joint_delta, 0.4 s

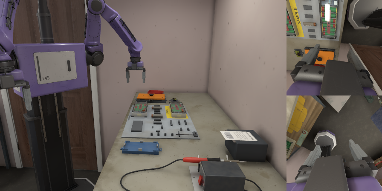R joints 169 -16 -13 122 40 -63 -8, 415 -281 229, 0 0 -100, 0 -100 0, 94. L joints 163 -10 -64 142 43 -49 -128, 204 466 181, 0 1 -100, -83 -56 -1, 94. Torso joints 749. Base. Camera 1125 -410 439, -67 69 -27, 72 70 -1

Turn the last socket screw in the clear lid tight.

R499501499499500499500500 L492481488492517459548500 B500500500
